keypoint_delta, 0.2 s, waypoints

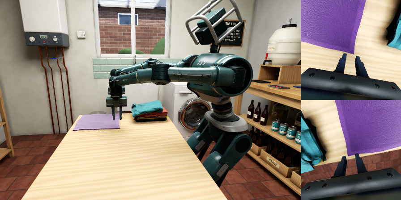R -225 345 1184, 0 100 -1, -99 0 -15, 27. L -186 363 964, -1 100 2, 99 0 14, 27. Base. Camera 1230, 0 26 97, 100 -1 0

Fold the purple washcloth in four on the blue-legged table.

R500530505500501503500501503 L497515505500499496500499496 B500500500
